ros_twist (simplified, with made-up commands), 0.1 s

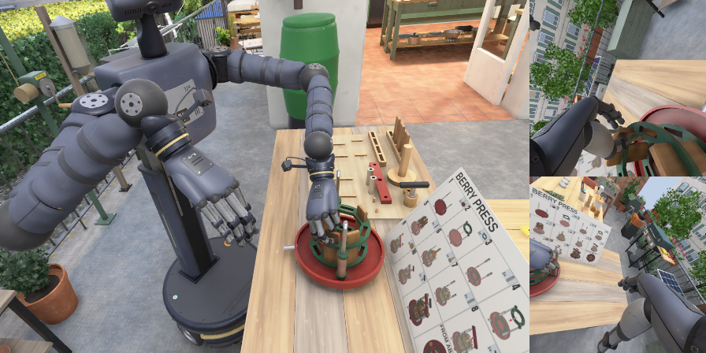R 538 -290 386, 0 0 -100, 100 0 0, 96, tips 15 -12 123, 21 106 124, 4 106 125, -13 107 122, -28 104 102. L 623 -48 165, 42 3 -91, -15 99 -4, 22, tips 15 -28 124, 24 -66 126, 6 -66 126, -10 -41 63, -22 -39 57. Base. Camera 842 -534 745, -51 62 -59, 81 58 -10

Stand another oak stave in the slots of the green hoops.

right_twist: {linear: {x: 0.000, y: 0.000, z: 0.000}, angular: {x: 0.00, y: 0.00, z: 0.00}}
right_gripper: {position: 0.096}
right_thumb: {thumb_x: 0.000, thumb_y: 0.000, thumb_z: 0.000}
right_index: {index_x: 0.000, index_y: 0.000, index_z: 0.000}
right_middle: {middle_x: 0.000, middle_y: 0.000, middle_z: 0.000}
right_ring: {ring_x: 0.000, ring_y: 0.000, ring_z: 0.000}
right_little: {little_x: 0.000, little_y: 0.000, little_z: 0.000}
left_twist: {linear: {x: 0.001, y: 0.027, z: 0.193}, angular: {x: 0.00, y: 0.00, z: 0.00}}
left_gripper: {position: 0.023}
left_thumb: {thumb_x: 0.000, thumb_y: 0.000, thumb_z: 0.000}
left_index: {index_x: 0.000, index_y: 0.000, index_z: 0.000}
left_middle: {middle_x: 0.000, middle_y: 0.000, middle_z: 0.000}
left_ring: {ring_x: 0.000, ring_y: 0.000, ring_z: 0.000}
left_little: {little_x: 0.000, little_y: 0.000, little_z: 0.000}
cmd_vel: {linear: {x: 0.000, y: 0.000}, angular: {z: 0.00}}
